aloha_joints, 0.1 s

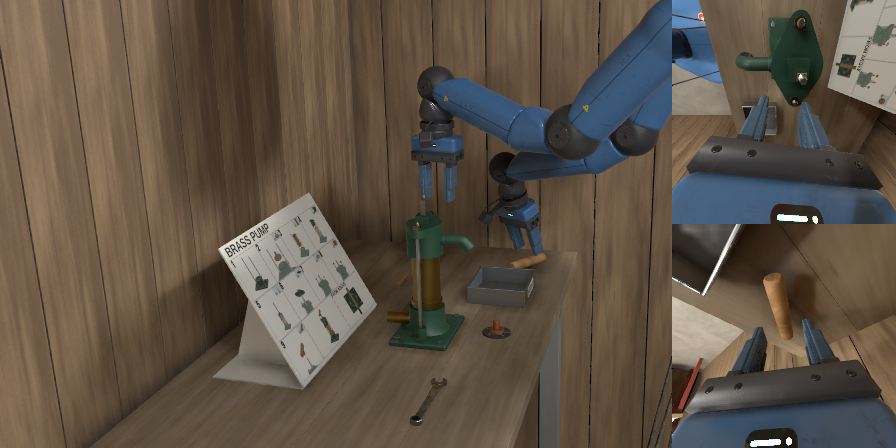R joints 18 18 60 -19 -84 109, 463 -417 847, -20 -28 -94, 82 -57 0, 52. L joints -27 37 72 0 -108 -73, 585 -41 1069, 2 -1 -100, 99 -17 2, 42. Torso joints 830. Base. Camera 141 1584 1497, 37 -89 -27, -93 -37 -6
[-0.470, 0.647, 1.250, 0.000, -1.876, -1.271, 0.45, 0.315, 0.308, 1.054, -0.335, -1.475, 1.910, 0.55, 0.830, 0.000, 0.000, 0.000]

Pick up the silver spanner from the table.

[-0.460, 0.520, 1.457, 0.006, -1.930, -0.948, 0.45, 0.314, 0.307, 1.057, -0.336, -1.476, 1.911, 0.55, 0.830, 0.000, 0.000, 0.000]
